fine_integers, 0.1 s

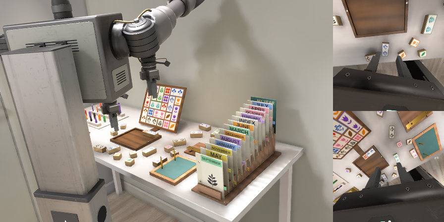R 397 -144 1071, 0 0 -100, -75 -66 0, 45. L 330 45 931, 0 0 -100, -71 -70 0, 44. Base. Camera -843 -636 1452, 89 31 -33, 29 -95 -11
39677,-14423,107051,28574,-12985,-41,4518,32974,4542,93100,-28946,12146,-30,4403,0,0,0

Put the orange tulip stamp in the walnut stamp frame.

39561,-14484,107050,28588,-12992,-30,4518,32907,4465,93122,-28933,12145,-33,4403,640,12,401
